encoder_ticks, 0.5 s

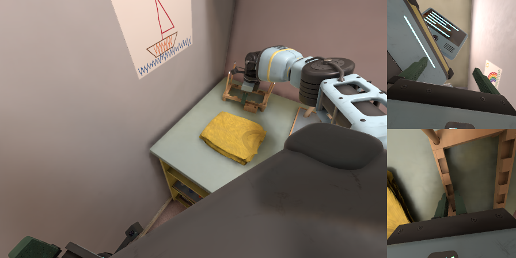R joints 103 49 -103 38 -77 73 -47, 572 -574 34, 0 0 -100, 57 -82 0, 16. L joints 1 6 -28 126 164 -71 27, 225 92 306, 0 -20 98, 77 63 13, 110. Torso joints 440. Base. Head -30 50. Camera 162 -39 547, 56 -32 -76, -50 -87 0
3223,2604,872,2479,1169,2873,1510,16,2057,2114,1733,3484,3911,1236,2350,110,440,0,0,2048,1706,2616

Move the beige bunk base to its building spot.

3350,2675,826,2692,1137,2926,1652,0,2057,2115,1734,3482,3911,1235,2350,110,440,0,0,2048,1706,2616
